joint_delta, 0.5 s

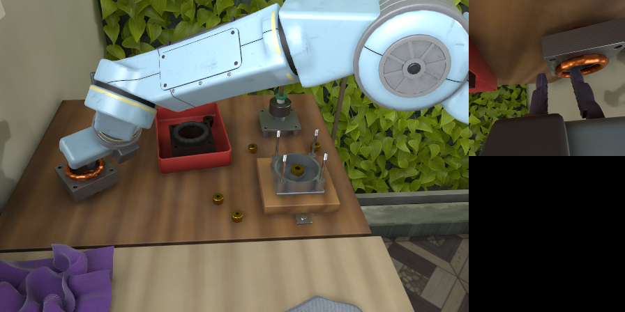R joints 20 68 4 46 -47 48 -138, 794 -308 54, 35 -45 -82, 79 61 0, 30. Torso joints 461. Camera 618 214 463, -5 -77 -63, -100 6 1

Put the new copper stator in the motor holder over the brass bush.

R506560508410503527463501
